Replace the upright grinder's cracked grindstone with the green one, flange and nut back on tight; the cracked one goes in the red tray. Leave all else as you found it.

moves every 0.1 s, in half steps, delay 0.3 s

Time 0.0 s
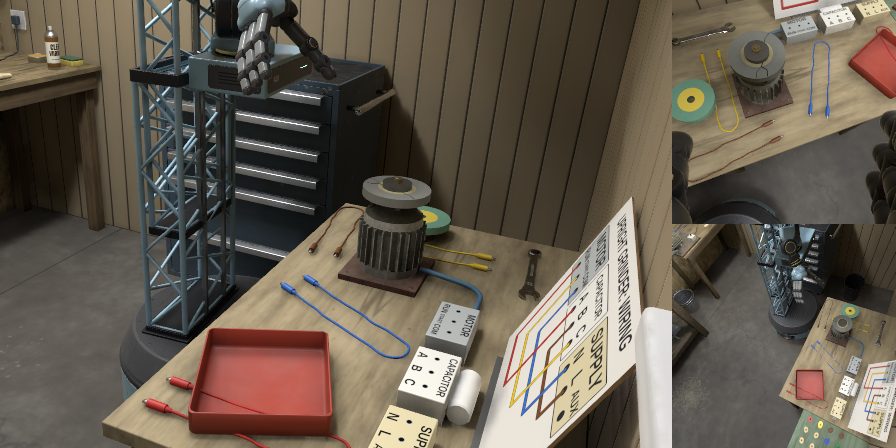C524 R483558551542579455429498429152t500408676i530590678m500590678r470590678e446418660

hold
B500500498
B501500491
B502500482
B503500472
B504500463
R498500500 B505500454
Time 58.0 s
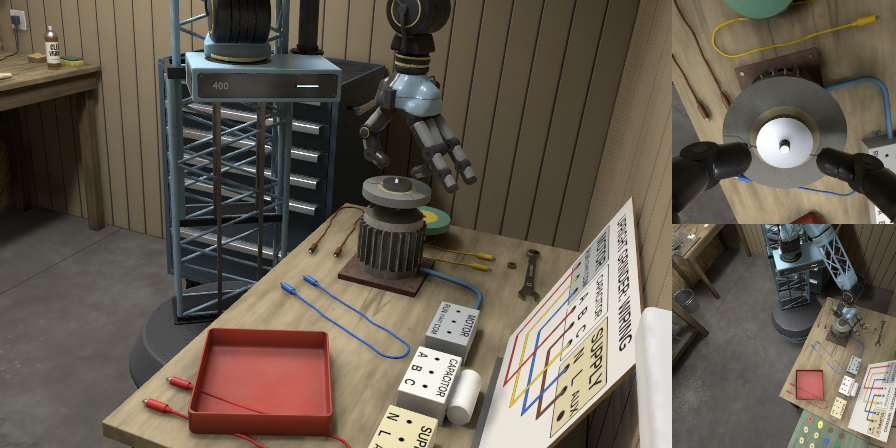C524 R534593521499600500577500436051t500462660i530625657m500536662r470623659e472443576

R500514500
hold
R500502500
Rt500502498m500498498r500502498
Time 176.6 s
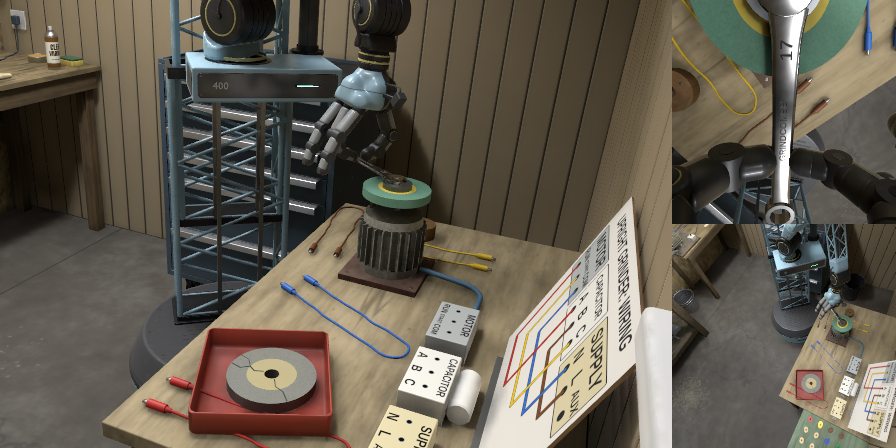C524 R518597547493600496413492451009t500482658i530595676m500514661r470594676e494433611

R526498514500524500500
R526500514500526500500
R526500512500526500500
R528500510500524500500
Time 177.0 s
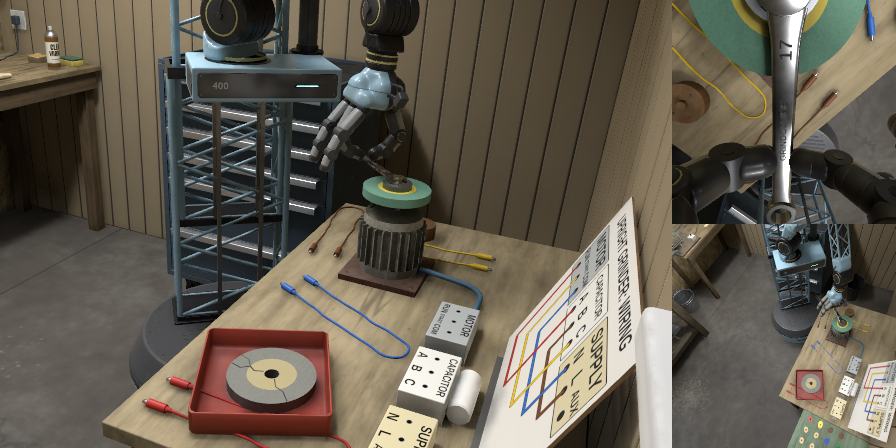C524 R522597549492600497407492465009t500482658i530595676m500514661r470594676e497434613

R528498510498524500500
R524500508498520498500
R518500506500516498500
R514500504500512500500
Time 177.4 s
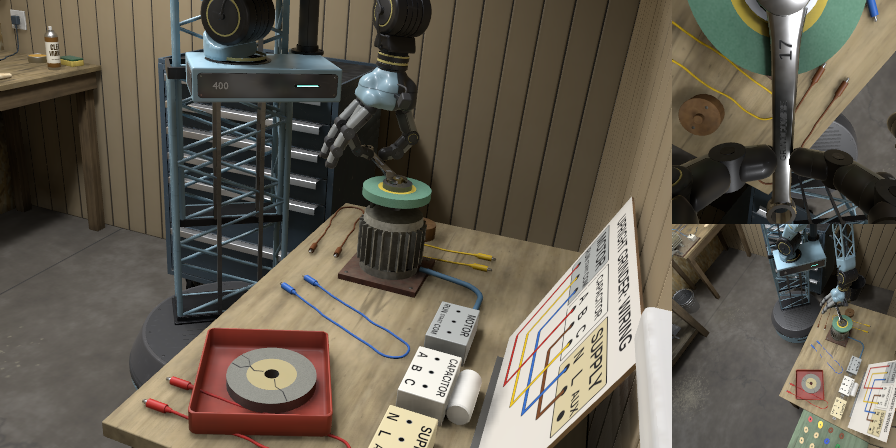C524 R527597551492600499402492481009t500482658i530595676m500514661r470594676e501435615

R512498504500508500500
hold
hold
hold
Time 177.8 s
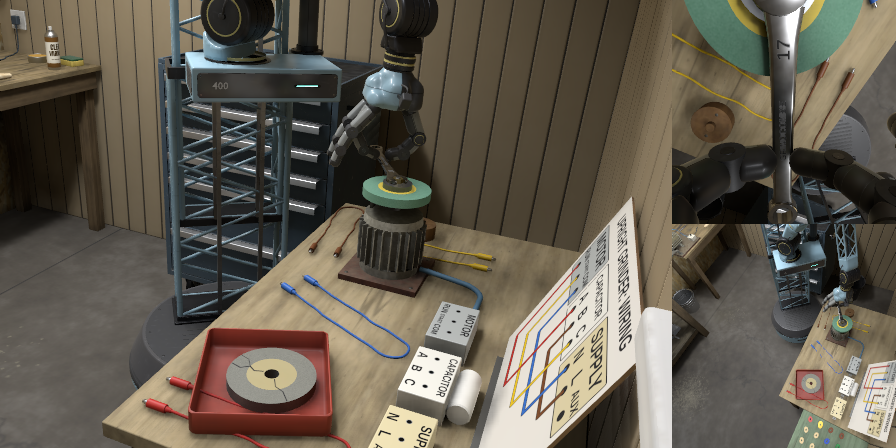C524 R530597552492600500401492492009t500482658i530595676m500514661r470594676e504436616

R504500502
R498500502500498500500
R490498500500490500500
R484498500500486500500
R486498498498486500500
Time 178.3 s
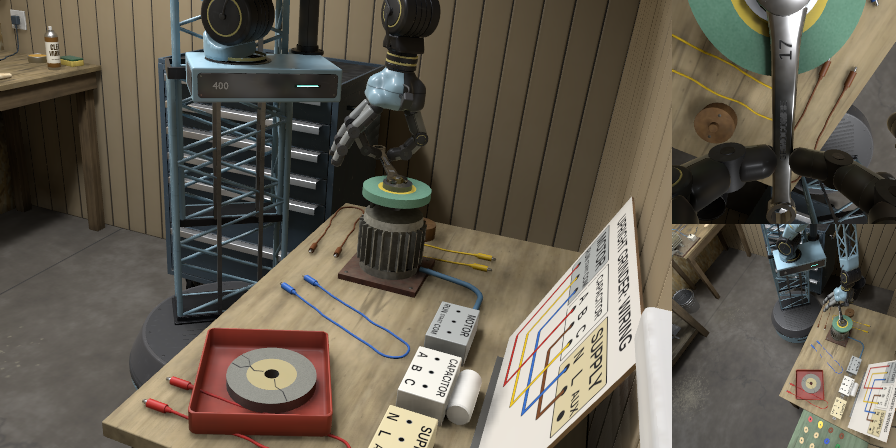C524 R530597552492600500401492493009t500482658i530595676m500514661r470594676e504437616

R490500498498490500500
R494500502
R494500508
R492498512
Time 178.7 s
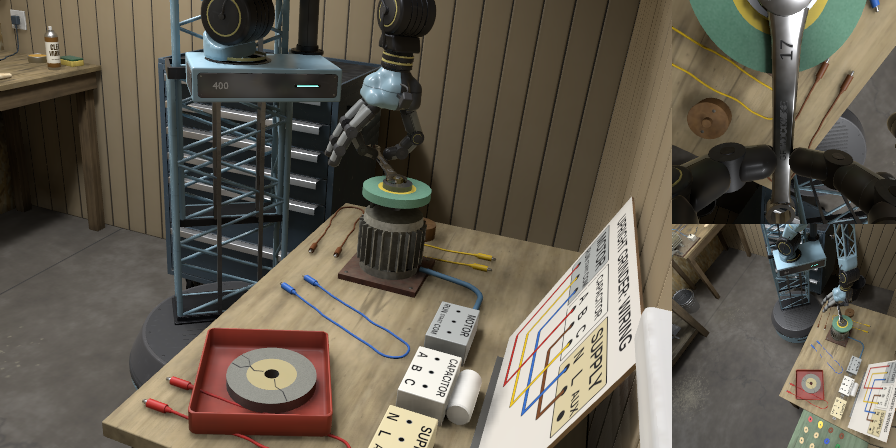C524 R528597552492600499401492485009t500482658i530595676m500514661r470594676e503436616

R492498516
R490498518
R490500520
R490498520
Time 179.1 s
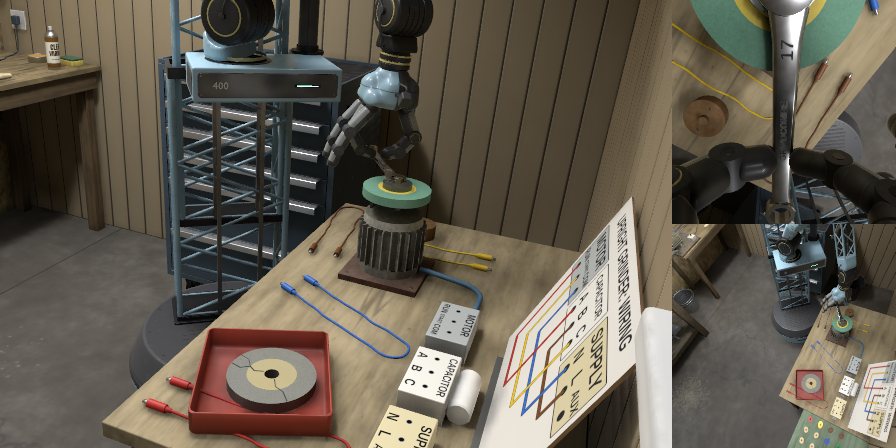C524 R527597553492600498402492483008t500482658i530595676m500514661r470594676e502435616

R490496518
R490492516
R492486514
R496480510
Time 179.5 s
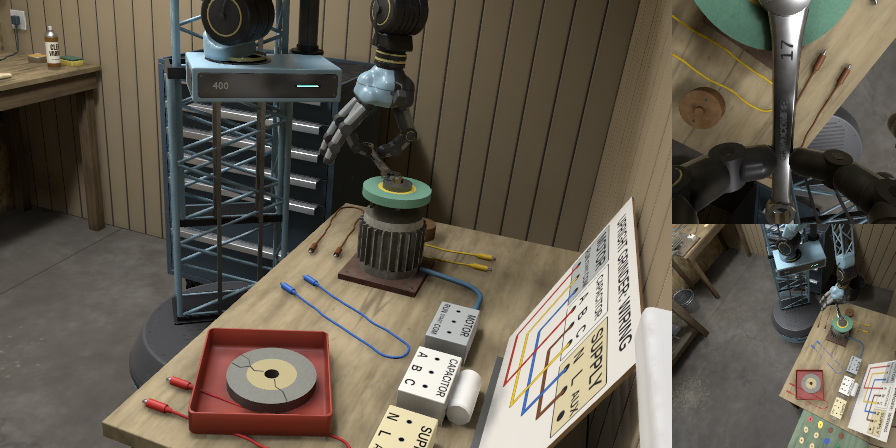C524 R525597556492600498402492483008t500482658i530595676m500514661r470594676e500434618

R498476506
R498474504
R498480502
R500488500
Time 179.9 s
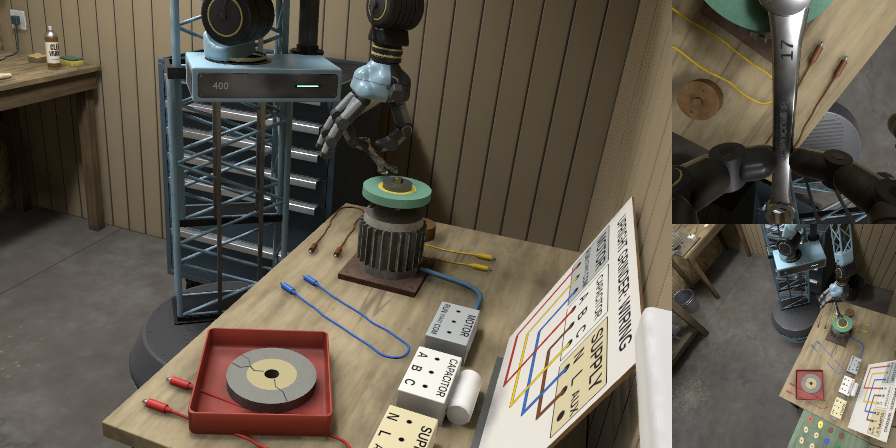C524 R524594559492600498402492483008t500482658i530595676m500514661r470594676e497432621

hold
hold
hold
R508484498500502500500
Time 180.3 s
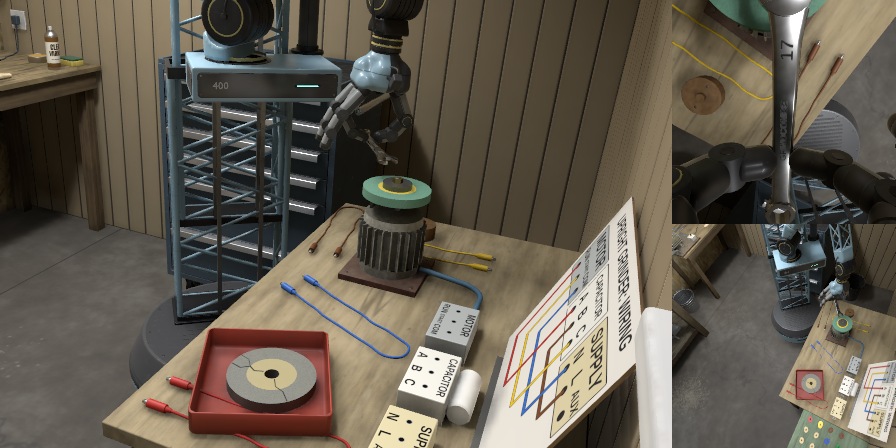C524 R524591560492600498402492483008t500482658i530595676m500514661r470594676e494430623

R520472494500504500500
R546474486500506500500t500510494m500481487
R568488481500510500500
R592498473500514500500
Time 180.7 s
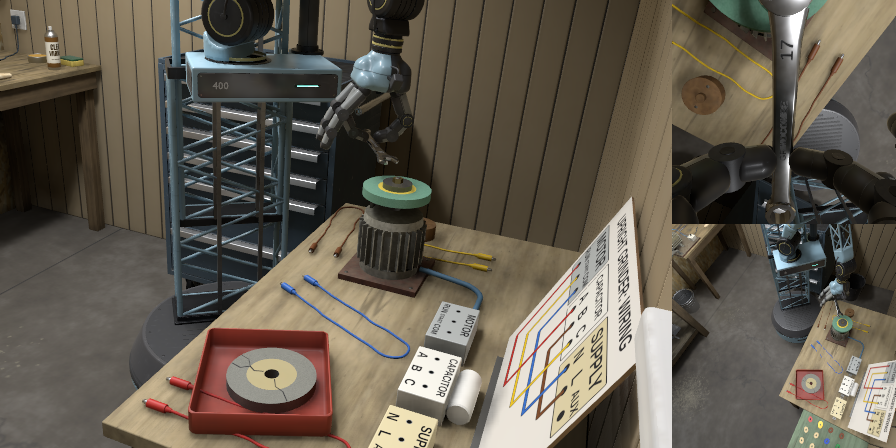C524 R524590560492600499402492484008t500482658i530595676m500514661r470594676e494430623

R602500469500516500500m500482488
R608500467500516498500t500509495
R610500465498516498500
R610500465498516498500
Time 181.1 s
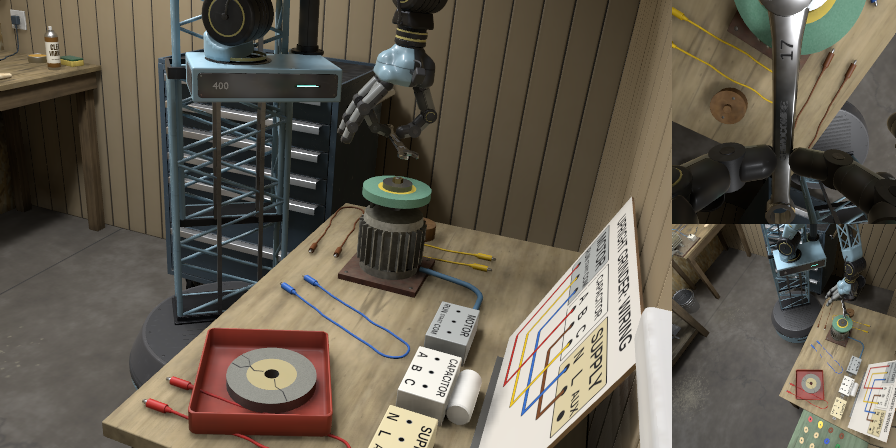C524 R537587556492600499401492491009t500482658i530595676m500514661r470594676e500433623

R610498465498518498500
R610500463500518498500
R610500461500518498500
R608506461500518498500
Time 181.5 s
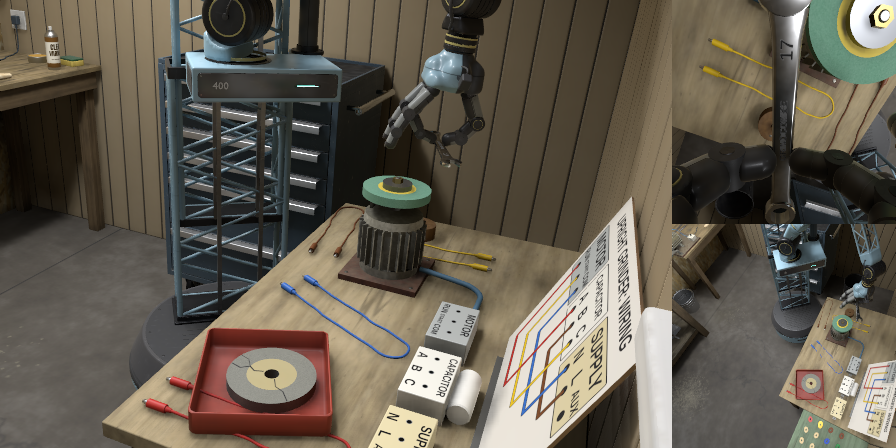C524 R559587549492600500400492502009t500482658i530595676m500514661r470594676e514441621

R608514463498518498500
R604528463498518498500
R598544465498518498500
R580568471498516498500
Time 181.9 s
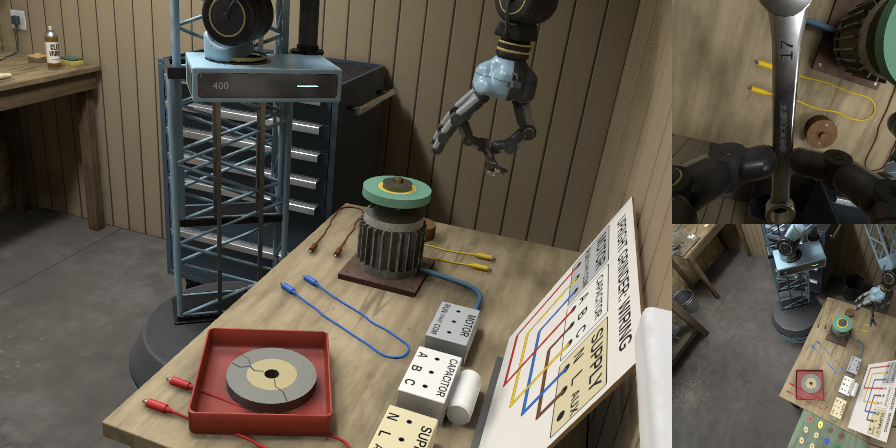C524 R581587541492600502401491515009t500482658i530595676m500514661r470594676e528453616

R562588479498510498500
R538602484498506498500
R520606490498506498500
R508602496
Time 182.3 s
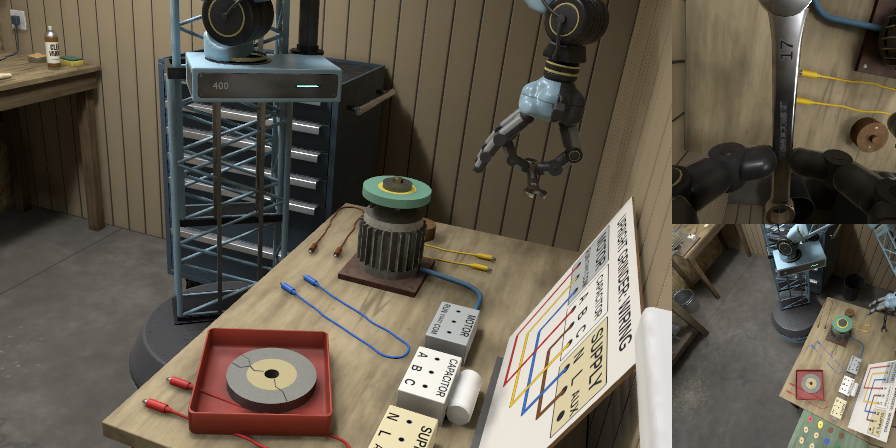C524 R601596534491600503404491527009t500482659i530595676m500514661r470594676e541470610

R504594498498504496500
R502584498
R500576498500504498500
R500566500
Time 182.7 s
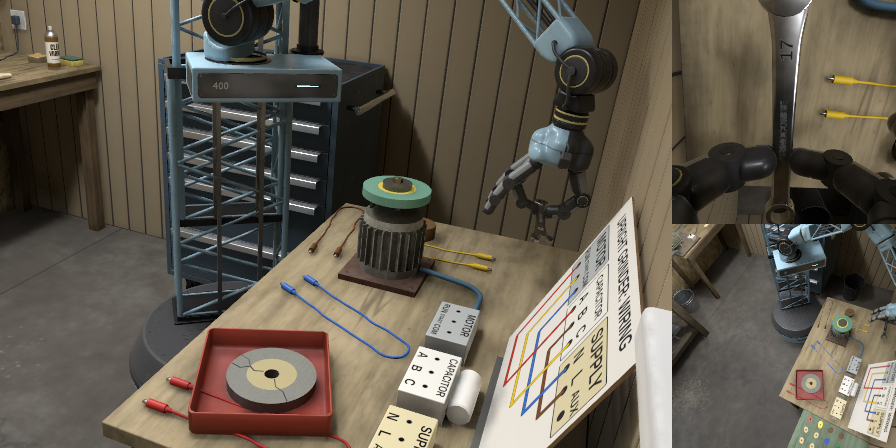C524 R607616532491600503405491531008t500482659i530595676m500514661r470594676e549485605

R500558500
R500546500
R500538500
R498530500
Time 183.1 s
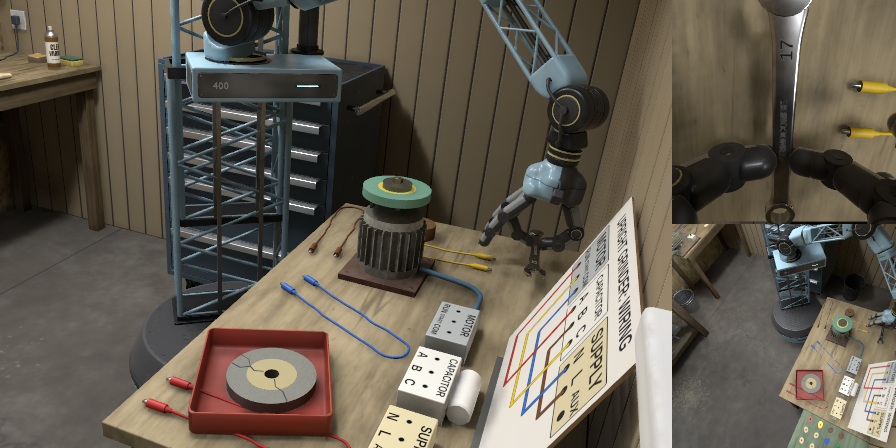C524 R607633532492600503406492533008t500482659i530595676m500514661r470594676e553495602

R500522500t500507496m500487492
R500510500t500502499m500495498
Rt500499500m500501500
hold
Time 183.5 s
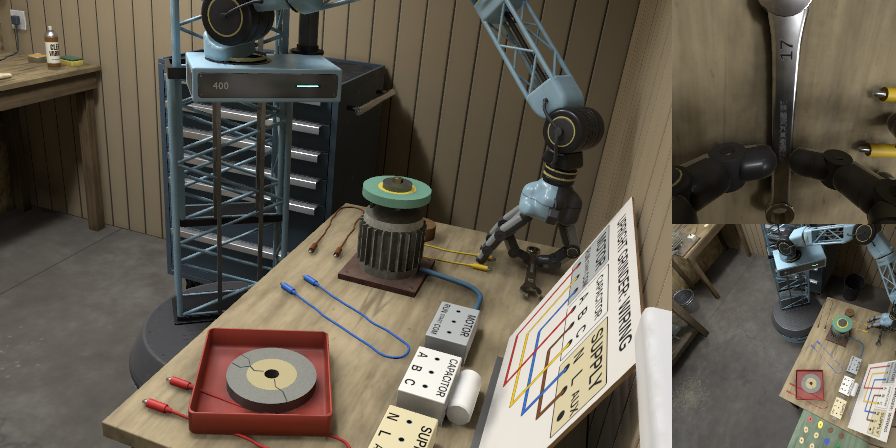C524 R608641532492600503406492533008t500482659i530595676m500514661r470594676e555501601

R498502500498502498500t500499500
Rt500498500m500502500
Rt500496500m500504500
Rt500493500i500509496m500507500r500508496
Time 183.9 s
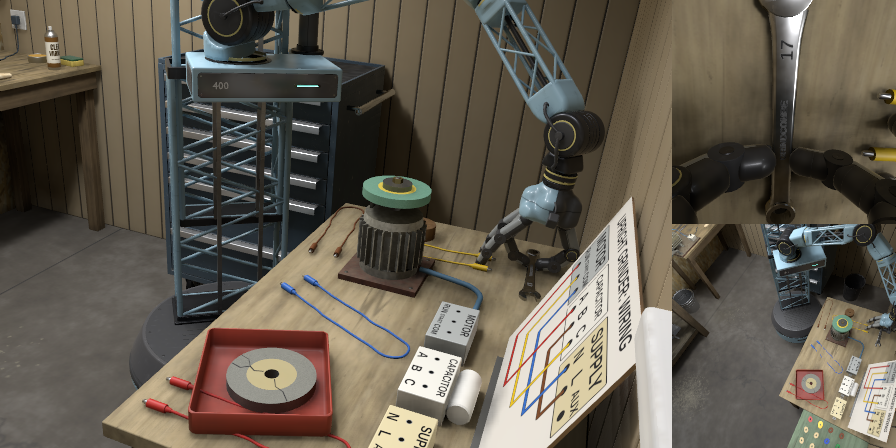C524 R608642532492600503406491533010t500481659i530596676m500514661r470595676e555502600

Rt500494499i500515492m500508499r500515492
Ri500524485r500524485
Ri500517488r500520486
Ri500514490m500501500r500514489
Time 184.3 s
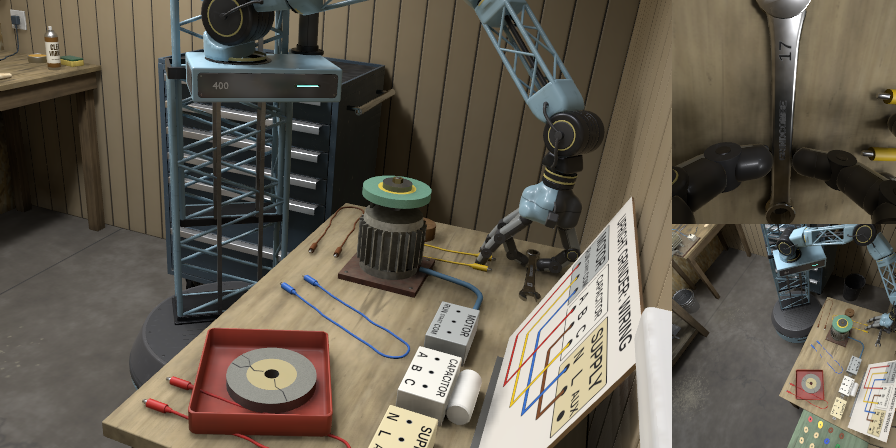C524 R608642532492600503406491534017t500478659i530597675m500518661r470596675e555502601

Ri500507494r500508494
hold
Ri500502498
hold
